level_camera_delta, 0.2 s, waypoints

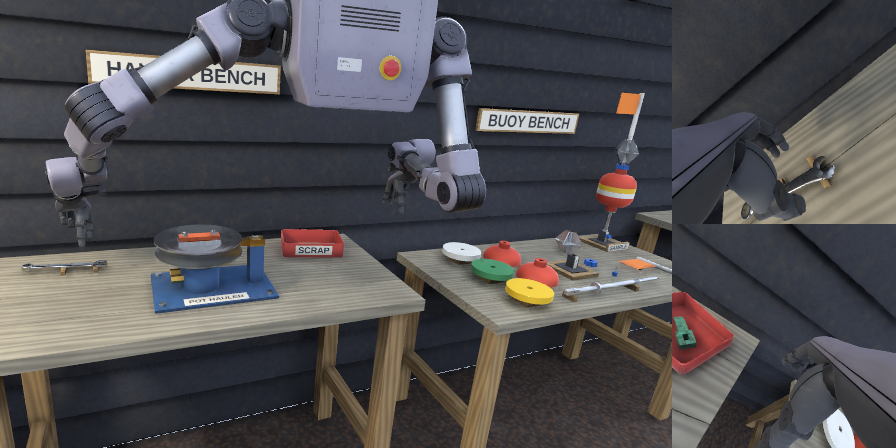R 222 398 1465, 0 100 0, -28 0 96, 96, tips 15 -12 123, 26 105 124, 5 106 125, -16 106 122, -40 102 103. L -659 481 1199, 2 100 -5, 35 -5 -94, 61, tips 15 -9 125, 24 -85 125, 5 -85 125, -11 -40 66, -27 -38 60. Base. Camera 580, 2 31 95, 100 -8 0

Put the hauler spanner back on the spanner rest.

R500500500500500500500t500500500 L513471499500500499502t500501500i500499500m500499500r500500500l500500500 B500500500
